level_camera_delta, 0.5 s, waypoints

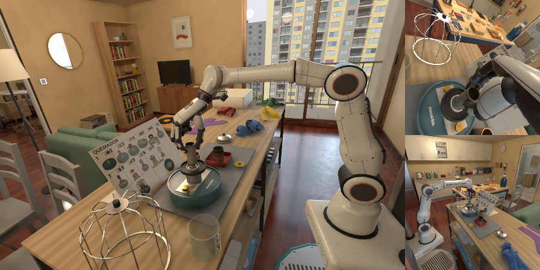R -79 370 736, 0 100 -3, -96 -1 -28, 32, tips 21 40 177, 34 93 178, 9 93 178, -15 61 79, -31 59 72. Camera 1426, -3 40 92, 100 8 0

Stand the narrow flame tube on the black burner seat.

R500515500500500501485t502513497i499493498m500495498r500500500l501500500
